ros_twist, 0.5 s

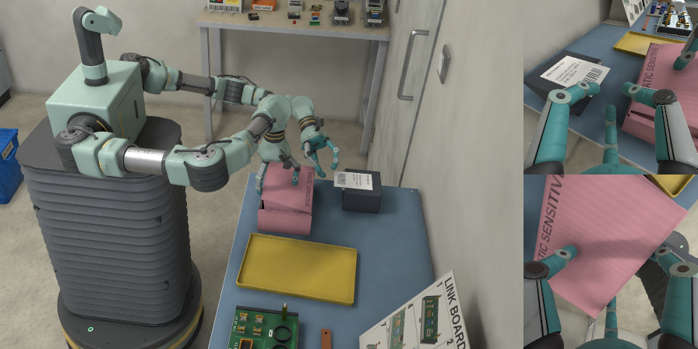R 537 -49 102, 3 0 -100, -100 0 -3, 108, tips 0 -62 147, 53 32 147, -53 32 146. L 685 51 83, 37 -85 -38, -72 -52 46, 38, tips 0 27 147, 23 -13 146, -23 -13 146. Base. Camera 625 -1232 1055, -8 78 -62, 99 12 3

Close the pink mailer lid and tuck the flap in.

right_twist: {linear: {x: -0.003, y: -0.001, z: -0.011}, angular: {x: 0.00, y: 0.25, z: 0.00}}
right_gripper: {position: 0.101}
right_thumb: {thumb_x: 0.000, thumb_y: 0.000, thumb_z: 0.000}
right_index: {index_x: 0.002, index_y: 0.000, index_z: -0.001}
right_middle: {middle_x: 0.000, middle_y: 0.000, middle_z: 0.000}
left_twist: {linear: {x: 0.001, y: 0.000, z: -0.001}, angular: {x: 0.00, y: 0.00, z: 0.00}}
left_gripper: {position: 0.038}
left_thumb: {thumb_x: 0.000, thumb_y: 0.000, thumb_z: 0.000}
left_index: {index_x: 0.000, index_y: 0.000, index_z: 0.000}
left_middle: {middle_x: 0.000, middle_y: 0.000, middle_z: 0.000}
cmd_vel: {linear: {x: 0.001, y: 0.000}, angular: {z: 0.000}}
